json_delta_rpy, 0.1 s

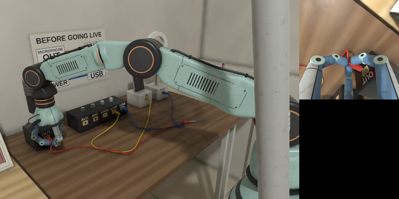R 567 326 34, -2 0 -100, 100 1 -2, 10, tips 0 -11 131, 12 6 132, -13 6 132. Base. Camera -166 620 493, 63 -68 -38, -73 -68 0

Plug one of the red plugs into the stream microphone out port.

{"arm": {"position": {"x": 2.8, "y": -0.4, "z": 0.9}, "rotation": {"roll": 0.3, "pitch": -1.1, "yaw": 0.0}, "grip": 0.00}}
